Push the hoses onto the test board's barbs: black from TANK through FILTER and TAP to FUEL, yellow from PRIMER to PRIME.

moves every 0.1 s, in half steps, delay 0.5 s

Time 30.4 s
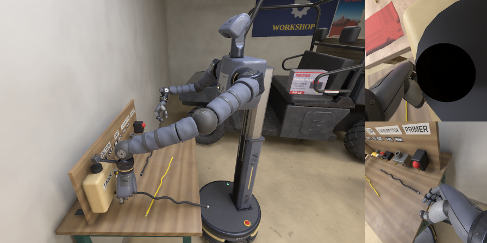C526 R465639544545564438412542479021t515529624i521565625m504565625r488565622l473568610e535602618 L436650382479586546486451586000t518463607i519444608m507457567r490458558l478459553e520572391

L498500502r500500502l501500501
Ll500500501
Lr500501501l500500501
hold
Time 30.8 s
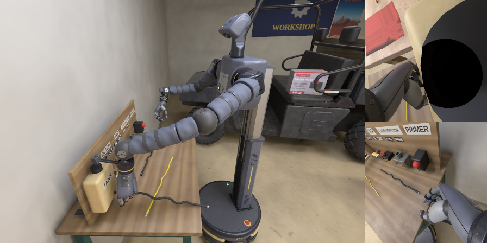C526 R465638543545564438412542479021t515529624i521565625m504565625r488565622l473568610e535602618 L437649381479586546486451586012t517472607i518434607m506456574r490459563l478461558e520572391

hold
L502494498
L505486494
L511476489498504500500e510478481
L518468486498510500500
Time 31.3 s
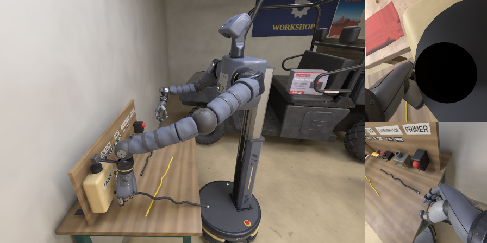C526 R465638544545564438412542479021t515529624i521565625m504565625r488565622l473568610e535602618 L436649382479586546486451586011t517471606i518434607m506456574r490460566l478461560e520572392

L528468487498520502500
L537474490496532502500
L543482493494544501500
L547490495494552503500
L549494497492554503500
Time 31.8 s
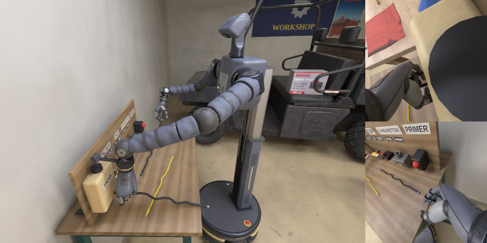C526 R465639544545564438412542479021t515529624i521565625m504565625r488565622l473568610e535602618 L437647380480587546487452586011t517471606i518434607m506456574r490460566l478461560e521570389

L553498498492554503500
L552500500493556505500
L553502498495556506500
L555504498495556506500e557488474
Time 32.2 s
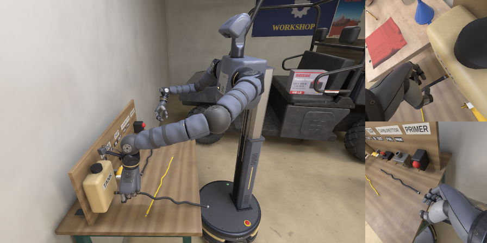C526 R465638544545564438412542479021t515529624i521565625m504565625r488565622l473568610e535602618 L445641378490588546507454589011t517471606i518434607m506456574r490460566l478461560e530565380

L555504498495554506500
L554506500495554508500
R500500500 L554510500497556508500
L554510500497556508500
